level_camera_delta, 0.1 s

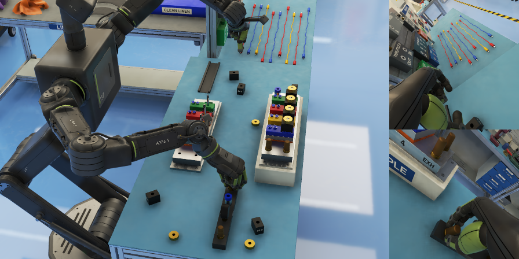R 73 1081 1113, 0 100 1, 98 0 -21, 10, tips 15 34 125, 24 59 126, 7 59 126, -10 40 63, -21 39 57. L 152 990 1762, 1 100 3, -24 3 -97, 24, tips 17 -20 106, 16 -74 107, 7 -44 74, -10 -40 66, -21 -39 60. Base. Camera 1122, -2 62 79, 100 3 0

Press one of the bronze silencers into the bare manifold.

R500483500500500500490t501515495i499494498m499492496r500500498l500501498 L500500500t500500500i500500500m500500499r500500500l500500499 B500500500
